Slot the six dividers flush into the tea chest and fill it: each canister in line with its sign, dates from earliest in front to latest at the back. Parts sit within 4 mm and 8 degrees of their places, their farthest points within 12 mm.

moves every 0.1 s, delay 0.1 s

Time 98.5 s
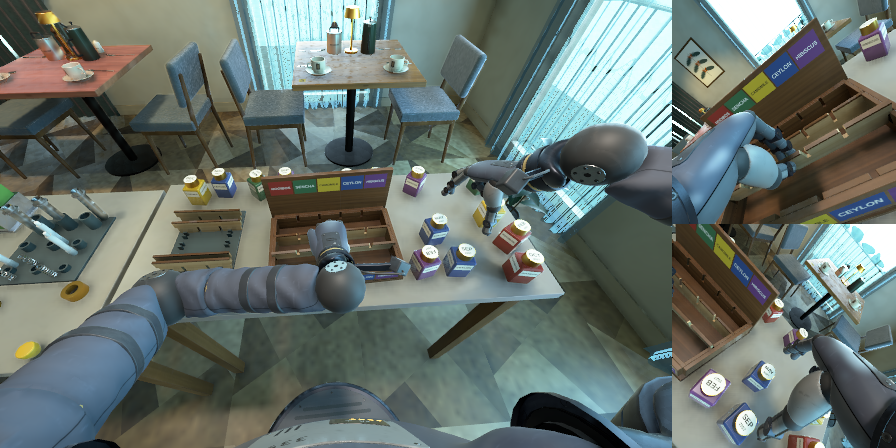C550 R568595337500600500464500593096t515489623i523606624m506605625r490540566l479539559e636555261 L500622332496594535515535407002t515463625i524447626m507446626r490459561l479459555e427604295 E495551

L500501502489500498500
L499501503486500498500
L500500504486501498500
L500500504488501499500
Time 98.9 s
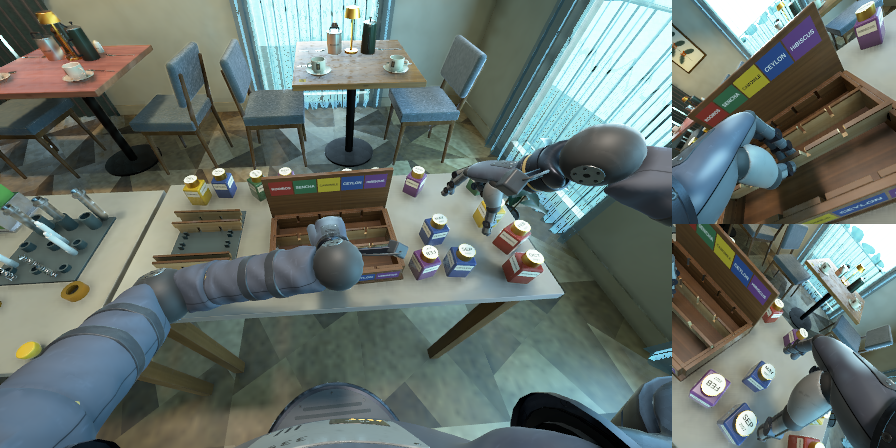C550 R568595337500600500464500593096t515489623i523606624m506605625r490540566l479539559e636555260 L500622333499599516515516402002t515463625i524447626m507446626r490459561l479459555e427603295 E495551

hold
L500500500498500500500
hold
hold
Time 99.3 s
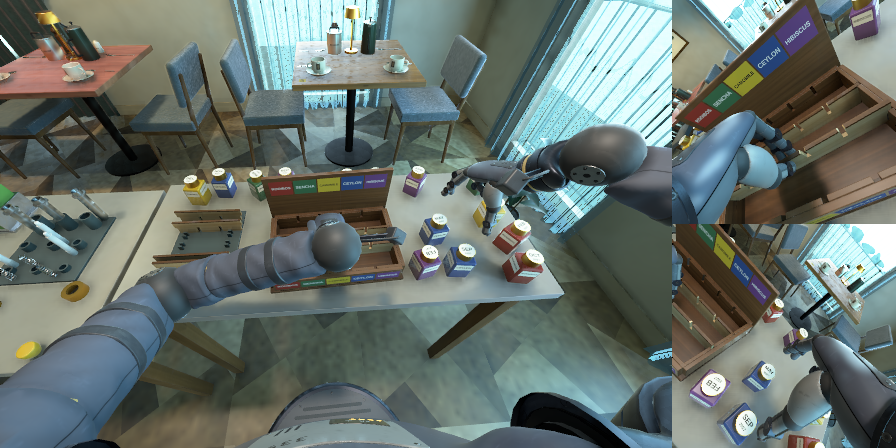C550 R568595337500600500464500593096t515489623i523606624m506606625r490540566l479539559e636555261 L500623333499600510515510402002t515463625i524447626m507446626r490459561l479459555e428603296 E495551

hold
hold
Lt499494498i500503499
hold
